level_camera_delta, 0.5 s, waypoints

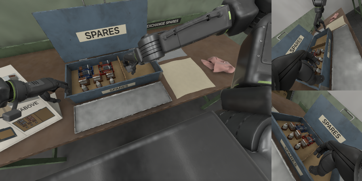R -28 368 348, -4 100 4, -59 -6 80, 32, tips 13 17 104, 20 61 105, 5 62 105, -8 34 56, -18 32 50. L -291 357 196, 5 100 8, -53 9 -84, 30, tips 12 -17 104, 19 -61 105, 5 -60 105, -8 -33 55, -18 -33 50. Base. Head -20 58. Camera 540, 0 85 53, 100 0 0

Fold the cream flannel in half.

R530500504500527500501t500500500i500500500m500500500r500500500l500500499 L499500500500500500499t500499500i500500500m500500500r500500500l500500499 B501500500
